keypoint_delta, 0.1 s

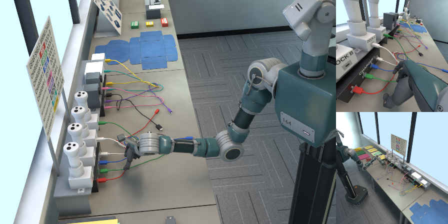R -228 1088 1232, -48 88 -3, -7 0 100, 41, tips 15 7 120, 15 83 117, 6 43 74, -10 40 66, -22 39 59. Base. Camera 1168, -3 57 82, 100 5 0

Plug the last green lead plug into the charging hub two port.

R493505495498500513500500486t501510487i501490491m500500500r500500500l500500500 B500500500
